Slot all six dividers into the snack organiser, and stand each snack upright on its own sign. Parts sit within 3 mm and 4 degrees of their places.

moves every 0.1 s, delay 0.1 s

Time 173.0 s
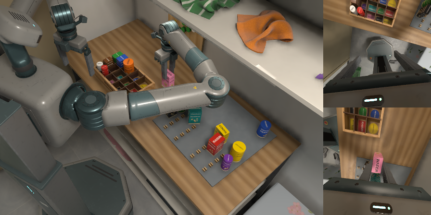C552 R509745492500600500577500564033e548689418 L414713470500600500588500453128e373649543

R433497522
R433498522
R433498523
R433498523
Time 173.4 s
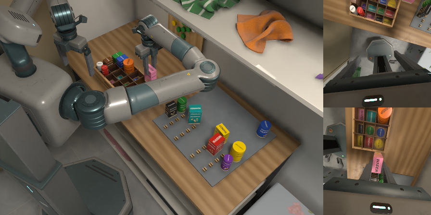C552 R487745500500600500577500563033e542688437 L414713470500600500588500453128e373649543

R433498523
R433497523
R434497522
R434498522e456495550
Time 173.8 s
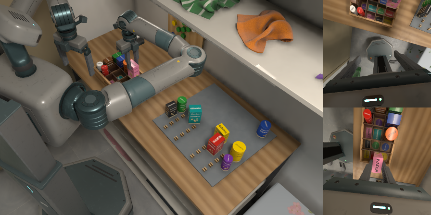C552 R465745508500600500577500563033e531688456 L414713470500600500588500453128e373649543

R438498521e456494545
R444498519501501500500e458495539
R454498515e464499531
R464499511
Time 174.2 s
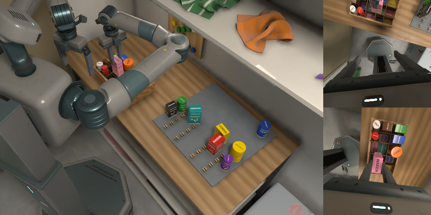C552 R446744515500600500577500563033e516686473 L413713470500600500588500453128e373649543

R476498507
R487499503
hold
hold
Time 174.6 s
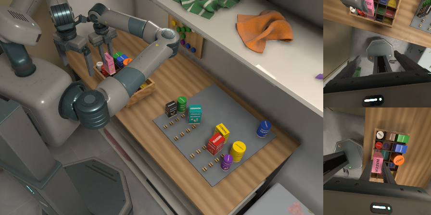C552 R434744519500600500578500563033e508686479 L413713470500600500588500453128e373649543

R499499499
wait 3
R500499499
R501500498
hold
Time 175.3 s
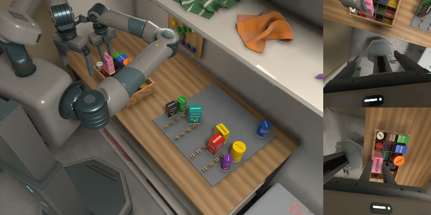C552 R434744519500600500578500563033e508686479 L413713470500600500588500453128e373649543

hold
hold
hold
R499507500
R499517500
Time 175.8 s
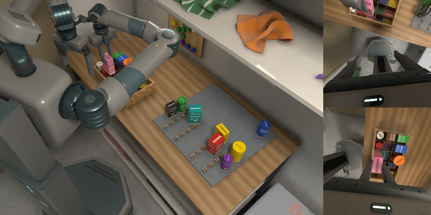C552 R434745519500600500578500563033e508686479 L413713470500600500588500453128e373649543

R499529499
R500535499
R500539499
R500540499
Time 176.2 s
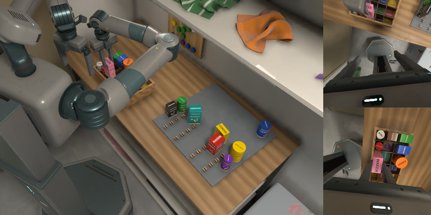C552 R434754519500600500578500563033e508691479 L413713470500600500588500453128e373649543

R499537499
R500533499
R500525499
R500518499
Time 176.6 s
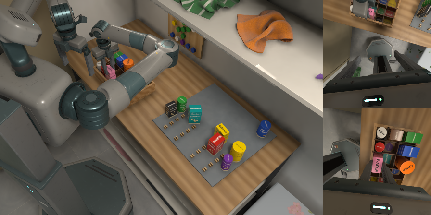C552 R434767519500600500578500563033e508699478 L413713470500600500588500453128e373649543

hold
R499504499
hold
hold
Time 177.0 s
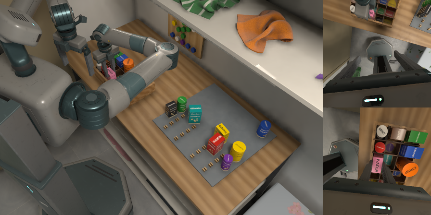C552 R434771519500600500578500563033e508702478 L413713470500600500588500453128e373649543

R499499499500500500508
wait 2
R500499499
R500497499
R500485499
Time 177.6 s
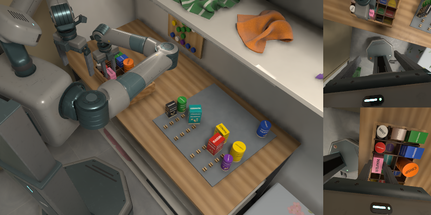C552 R434771519500600500578500563041e508702478 L413713470500600500588500453128e373649543

R500472499
R502463498
R507464495500501500500
R521474488500503500500
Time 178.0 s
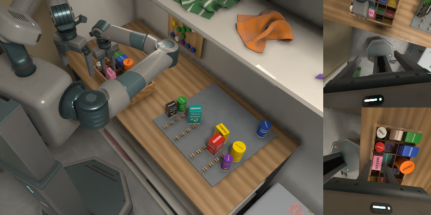C552 R434764519500600500578500563041e508698478 L413713470500600500588500453128e373649543

R535485480500506500531
R549495472499508500500
R556500468499510500500
R559502466500510500500
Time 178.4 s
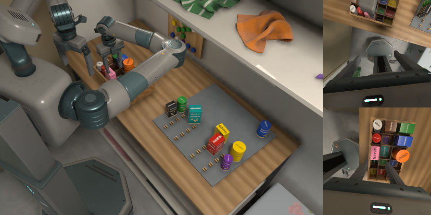C552 R444757514500600501581500558072e517694471 L413713470500600500588500453128e373649543

R559503466500510500500
R559503467500510500500e542499443
R559503467499510500500
R559503466499510499500
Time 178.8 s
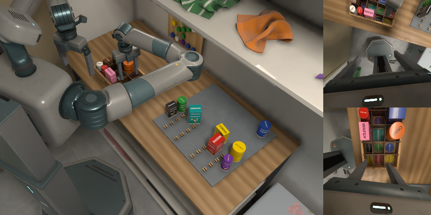C552 R461758504500600501587500550072e533695453 L414713470500600500588500453128e373649543

R559503466499510499500
R559504466500511499500
R559504467500511500500
R559503467500510500500
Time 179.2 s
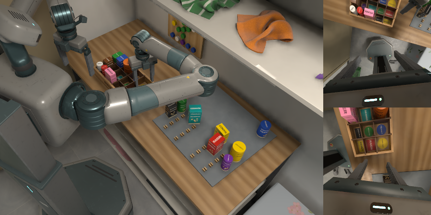C552 R482759493500600500592500539072e544695431 L414713470500600500588500453128e373649543

R559503467499510500500e516496436
R559503466499510499500
R559503466499510499500
R559503467500510499500
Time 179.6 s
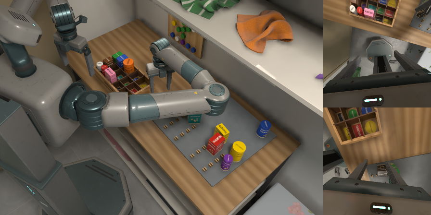C552 R504761480499600500596501526072e550694408 L414713470500600500588500453128e373649543

R559503467500510500500
R558503467500510500500
R557503468500510499500
R552502471500509499500
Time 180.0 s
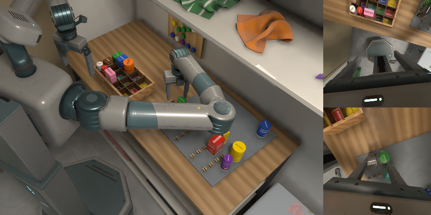C552 R524763468499600500599501515072e551694388 L414713470500600500588500453128e373649543

R545502474500508499500
R535501480500507499500
R526500485500505499500
R515500491
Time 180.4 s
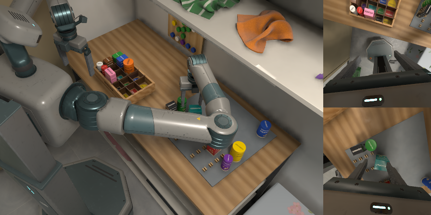C552 R539764460499600500600501506072e549693375 L414713470500600500588500453128e373649543

R507499495
hold
hold
hold
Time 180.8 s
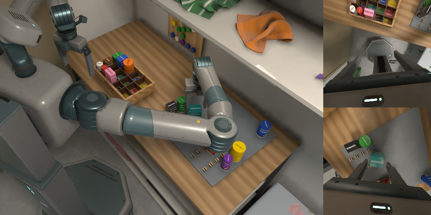C552 R545764457500600500600500503072e549693372 L414713470500600500588500453128e373649543

hold
hold
R498499500
hold
hold
R498498500
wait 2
R498509500500501500500e501498503
R498519499e500503504
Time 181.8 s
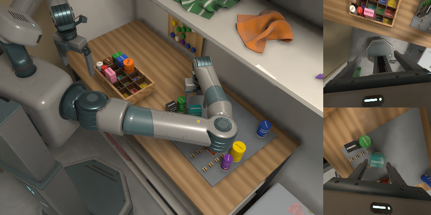C552 R544764457500600500600500503072e549693372 L414713470500600500588500453128e373649543

R499525499e500505504
R499523499e500507504
R499515500e500505503
Re500503502
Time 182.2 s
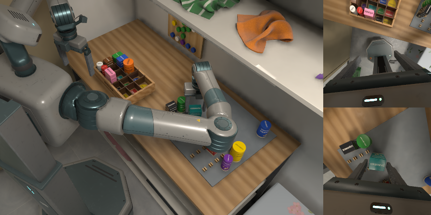C552 R544771457500600500600500502072e549694373 L414713470500600500588500453128e373649543

R499501500
hold
hold
R499499499500500500483
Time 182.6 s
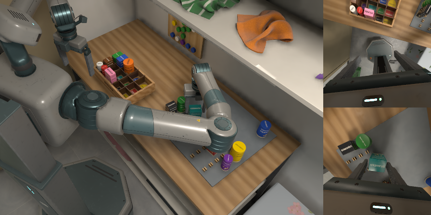C552 R544773457500600500600500502072e549694373 L414713470500600500588500453128e373649543

hold
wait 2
R498496499500500500496
R498484500
R498469501
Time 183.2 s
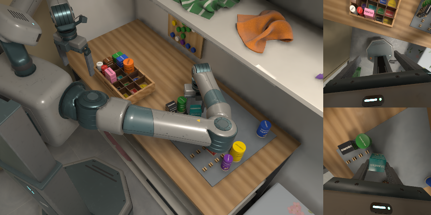C552 R544773457500600500600500502057e549694373 L414713470500600500588500453128e373649543

R494452504500502500500
R489441506500503500500
R484439509499504500500
R479445513499505500500e503486521 Le499502501
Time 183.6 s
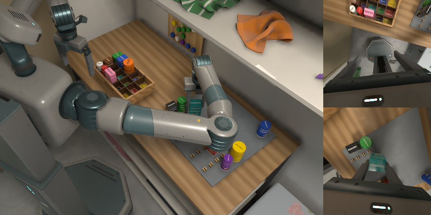C552 R543760458500600500600500500057e549691373 L414713470500600500588500453128e373649543

R470462520499507500500
R459478527500510500500
R450489533500512500500
R445494536500514500500
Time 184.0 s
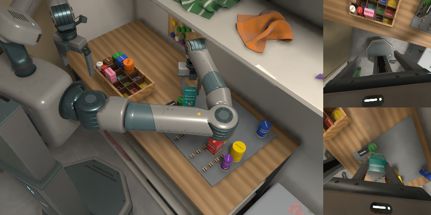C552 R535746464500600500600500492057e551688382 L414713470500600500588500453128e373649543

R443495538500514500500e500498560
R441496538500515500500e497498562
R441496538501515500500e492496563
R441497538501515500500e489498565
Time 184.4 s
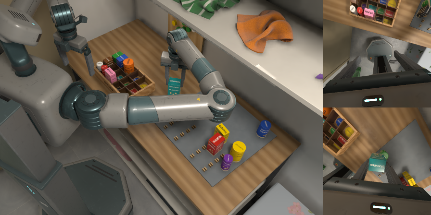C552 R519745475500600499598500478057e551687401 L414713470500600500588500453128e373649543

R441497538501514500500e485496566
R441496538500514500500
R441496538500515500500
R442496538500515500500
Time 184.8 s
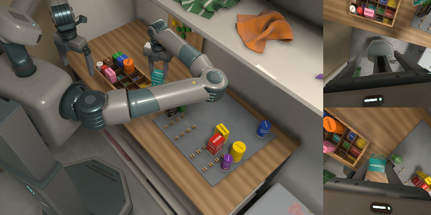C552 R497744490500600500592500460057e547686423 L414713470500600500588500453128e373649543

R442496538501515500500
R442496538501515500500
R442496538501515500500
R442496538501515500500
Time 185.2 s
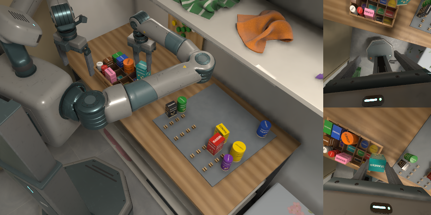C552 R478743504500600500583499445057e538685445 L414713470500600500588500453128e373649543

R442497538501514500500
R443497537501514500500e456494551
R448497534500513501500
R454496529500511501500
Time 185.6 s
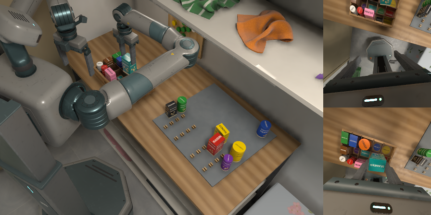C552 R462742516500600500574499433057e524684464 L414713470500600500588500453128e373649543

R464497523501509501500
R473497517501507500500
R484498510
hold
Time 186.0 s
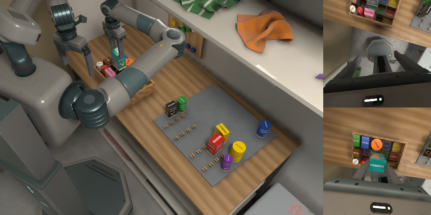C552 R447742526500600499565500424057e513682475 L413713470500600500588500453128e373649543

hold
hold
hold
hold
hold
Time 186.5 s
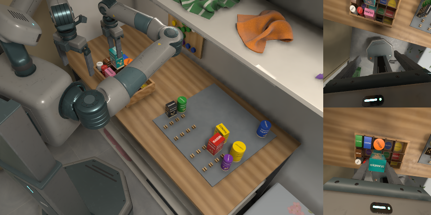C552 R445741528500600500563500422057e511682476 L413713470500600500588500453128e373649543

R500499498
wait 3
R500499499
hold
hold
R499509499
R499519500
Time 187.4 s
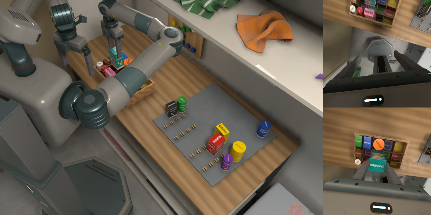C552 R445742527500600500563500422057e512682476 L413713470500600500588500453128e373649543

R499532499
R500539500501500499500
R500543499
R500544499
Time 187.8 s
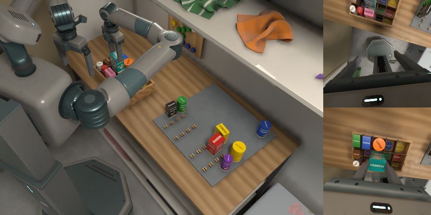C552 R445750528500600500563500422057e512687476 L413713470500600500588500453128e373649543

R499541499
R499537499
R499529499
R500520499
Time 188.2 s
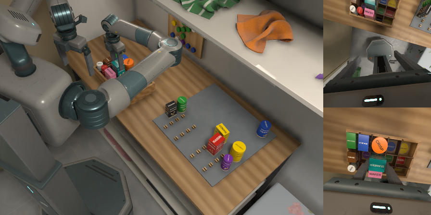C552 R445765528501600500563500422057e511696476 L413713470500600500588500453128e373649543

R500511499
hold
hold
R499500499
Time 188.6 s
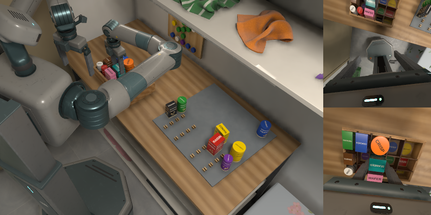C552 R445770528501600500563500422057e511700476 L413713470500600500588500453128e373649543

hold
hold
R499500499500500500510
R499500499500500500508
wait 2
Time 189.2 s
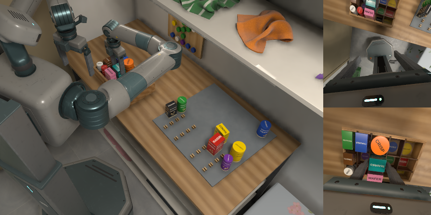C552 R445771528501600500563500422065e511700476 L413713470500600500588500453128e373649543

R500491499
R500477499
R501465498
R503461495
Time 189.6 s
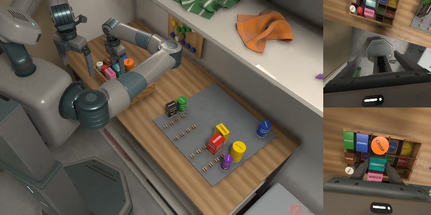C552 R445767528501600501563500422065e511698476 L413713470500600500588500453128e373649543

R511469486500499500500
R524481474500498500500
R536493462499497500488
R545498455499497500500e544498456
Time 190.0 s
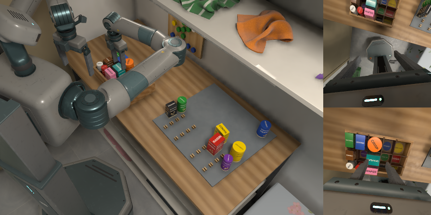C552 R448758524501600501563500423065e516692473 L413713470500600500588500453128e373649543

R548500451499497500500e545500450
R549500449500497500500e544499445
R548501448500496500500e542500441
R548501448
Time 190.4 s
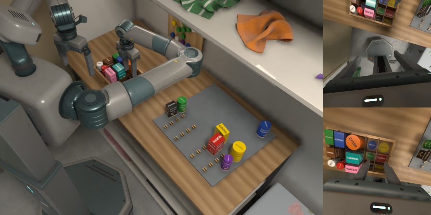C552 R466758506500600501567501425053e530692457 L414713470500600500588500453128e373649543

R548501449499497500500
R548501449499497500500
R548501449499496500500
R548501449499496500500
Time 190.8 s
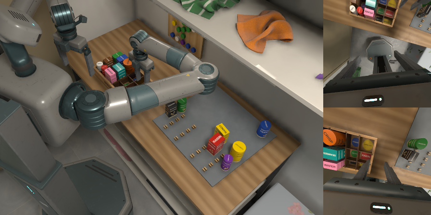C552 R482758489500600501569501428053e543692434 L414713470500600500588500453128e373649543

R548500449499497500500
R548500449499497499500e515495424
R548500449499497499500
R548500450499497499500
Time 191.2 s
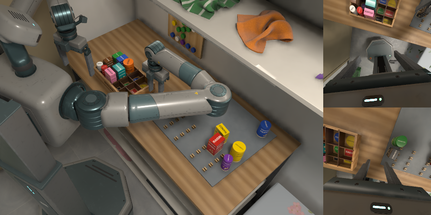C552 R498759472500600501572501431053e550692408 L414713470500600500588500453128e373649543

R548500450499497500500
R548501449500497500500
R548501449500496500500
R548500449
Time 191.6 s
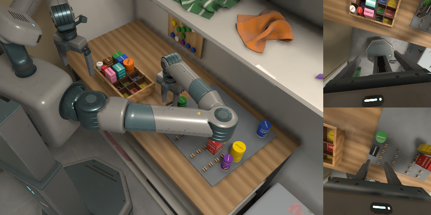C552 R515759455499600501575501434053e550691381 L414713470500600500588500453128e373649543

R548500449499497499500
R548500449499497499500
R548500450499496499500
R548500449500496500500
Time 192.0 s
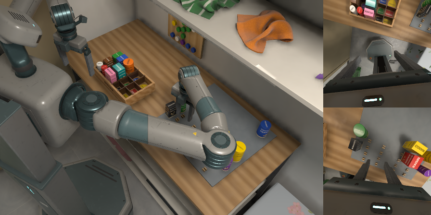C552 R529760440500600500577501436053e545689356 L414713470500600500588500453128e372649543

R548501449500497500500
R548501449500497499500e476496455
R548500449500497499500e478498461
R548500449499497499500
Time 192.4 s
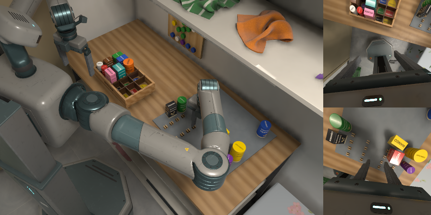C552 R545760422499600501580501439053e536687338 L414713470500600500588500453128e372650543

R548500450500497499500
R548501450500496499500
R544503453
R539507459499497499500e491500488
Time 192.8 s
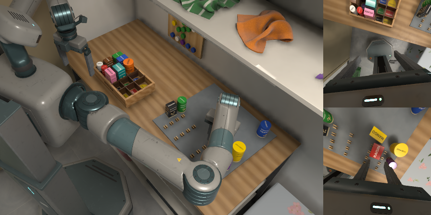C552 R564761403499600501582501443053e529686327 L414713470500600500588500453128e372649543

R530512467499498499500e494502492
R522515476
R514513485
hold
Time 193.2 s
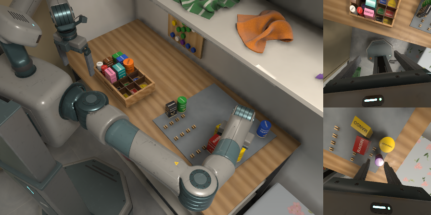C552 R573765393499600500583501445053e526686324 L414713470500600500588500453128e372649544

R502502496
hold
hold
hold
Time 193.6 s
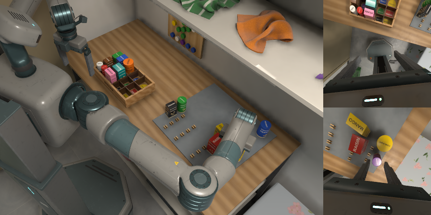C552 R575767391500600500583500445053e525686323 L414713470500600500588500453128e372649544

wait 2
R498499501
R498498501
hold
R498498500
hold
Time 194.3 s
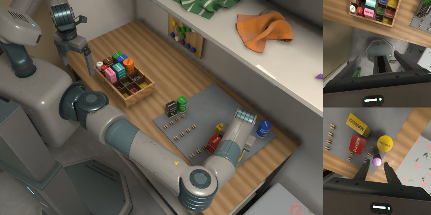C552 R575767391500600500583500445053e525686323 L414713470500600500588500453128e372649544

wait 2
R498509499
R498519499500499500500
R498525499
R499524500
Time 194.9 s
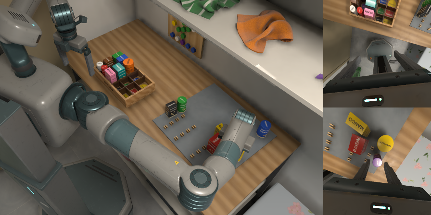C552 R575769391500600500584500445053e526686324 L414713470500600500588500453128e372649544

R499516500
hold
hold
hold
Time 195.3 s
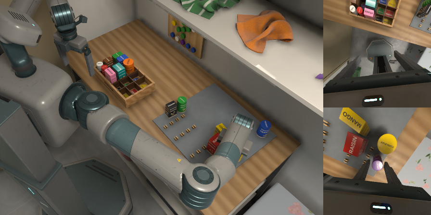C552 R575776391500600500584500446053e527686325 L414713470500600500588500453128e372649544

R498498499500500500482
hold
hold
R499499500
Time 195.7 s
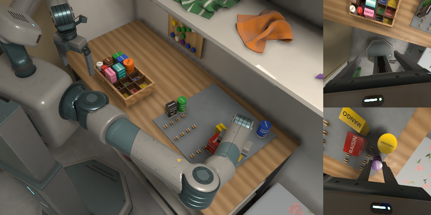C552 R575776391500600500584500446038e527686325 L414713470500600500588500453128e372649544

R499496500500500500496
R499484500
R498469501e497502496
R495453504501499500500
R489444509500498500500
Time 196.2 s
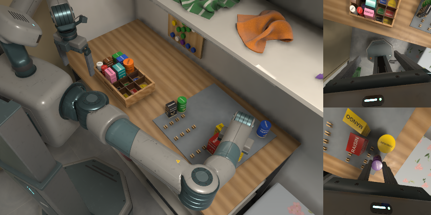C552 R575770391500600500584500446038e526685324 L414713470500600500588500453128e372649544

R483439515500496500500
R478440521500495500500
R474449525500494500500
R471460529500493500500e511503513
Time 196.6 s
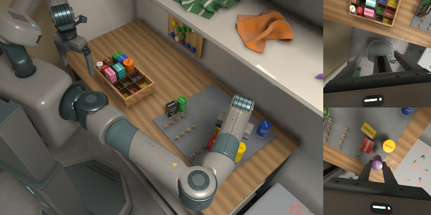C552 R570751397500600500586500449038e525685323 L414713470500600500588500453128e372649544

R464476535500491501500e515504520
R458487542500489501500e518504524
R452495547500488501500
R450498549500488500500
